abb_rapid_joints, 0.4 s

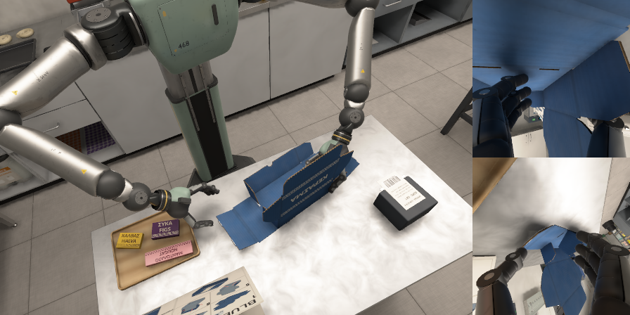R joints 85 72 -123 111 -18 15 -11, 464 -217 82, 22 69 -69, -77 55 31, 79, tips 0 -49 145, 23 48 147, 0 47 147, -23 47 147. L joints 76 50 -121 91 -2 15 -36, 576 141 41, 30 -73 -62, 95 28 14, 66, tips 0 44 145, 23 -44 145, 0 -41 147, -23 -40 147. Torso joints 833. Base. Camera 896 -281 867, -56 24 -80, 52 85 -11
T_ROB_R: MoveAbsJ [85.0,71.6,-123.1,111.0,-18.0,14.9,-11.5], vmax, fine, tool0;
T_ROB_R: g_MoveTo 78.6;
T_ROB_R: Set_thumb [0.0,-49.1,145.0];
T_ROB_R: Set_index [23.0,47.6,146.9];
T_ROB_R: Set_middle [0.0,47.2,147.0];
T_ROB_R: Set_ring [-23.0,47.2,147.0];
T_ROB_L: MoveAbsJ [76.4,50.3,-120.9,90.8,-2.4,15.3,-35.5], vmax, fine, tool0;
T_ROB_L: g_MoveTo 66.4;
T_ROB_L: Set_thumb [0.0,43.6,144.7];
T_ROB_L: Set_index [23.0,-44.1,145.0];
T_ROB_L: Set_middle [0.0,-40.5,146.6];
T_ROB_L: Set_ring [-23.0,-40.0,146.7];
Set_torso [833.4];
Set_base [0.0,0.0,0.0];

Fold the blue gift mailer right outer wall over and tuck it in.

T_ROB_R: MoveAbsJ [78.5,66.5,-123.5,106.9,-11.7,12.6,-16.1], vmax, fine, tool0;
T_ROB_R: g_MoveTo 78.9;
T_ROB_R: Set_thumb [0.0,-49.6,145.1];
T_ROB_R: Set_index [23.0,47.9,146.9];
T_ROB_R: Set_middle [0.0,47.6,147.0];
T_ROB_R: Set_ring [-23.0,47.6,147.0];
T_ROB_L: MoveAbsJ [75.2,50.0,-121.0,90.3,-1.0,14.2,-36.7], vmax, fine, tool0;
T_ROB_L: g_MoveTo 64.9;
T_ROB_L: Set_thumb [0.0,41.2,144.8];
T_ROB_L: Set_index [23.0,-39.6,146.3];
T_ROB_L: Set_middle [0.0,-40.9,146.6];
T_ROB_L: Set_ring [-23.0,-39.9,146.8];
Set_base [0.0,0.1,0.0];
